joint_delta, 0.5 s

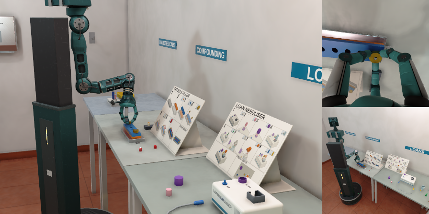R joints 39 -5 107 -41 -111 -85, 232 -211 63, 0 0 -100, 83 55 0, 24, tips 0 -19 151, 18 10 151, -18 10 152. Torso joints 830. Base. Camera -1305 -1664 655, 76 60 -23, 62 -78 0

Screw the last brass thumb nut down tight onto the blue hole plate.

R498433567530713239511t500493500i506504500m493503500 B500500500
